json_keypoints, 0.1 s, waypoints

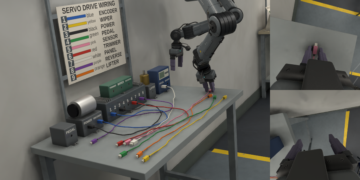R 221 -238 907, 9 -2 -100, -29 -96 -1, 94. L -11 68 839, -13 -40 -91, -95 31 0, 26. Base. Camera -197 2014 1411, 29 -92 -27, -96 -27 -11
{"right": {"points": [210.1, -236.2, 1026.7, 238.0, -183.9, 907.8, 204.5, -292.9, 906.7]}, "left": {"points": [4.8, 116.4, 948.1, -32.7, 75.1, 839.4, 10.9, 61.1, 839.3]}, "base": [0.0, 0.0, 0.000]}

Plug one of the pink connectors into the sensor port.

{"right": {"points": [210.5, -236.5, 1026.8, 237.4, -183.7, 907.9, 205.6, -293.2, 906.8]}, "left": {"points": [4.2, 116.6, 948.2, -21.0, 71.3, 839.6, -1.9, 65.3, 839.5]}}
